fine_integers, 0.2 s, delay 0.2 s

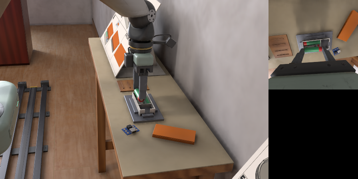R 518 -30 56, 0 -10 -99, 0 -99 10, 64. Camera 314 -806 490, 21 86 -47, 98 -21 4
51755,-3032,5626,30374,-58,-54,6406

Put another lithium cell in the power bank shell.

51721,-2769,5051,30918,-61,28,5604
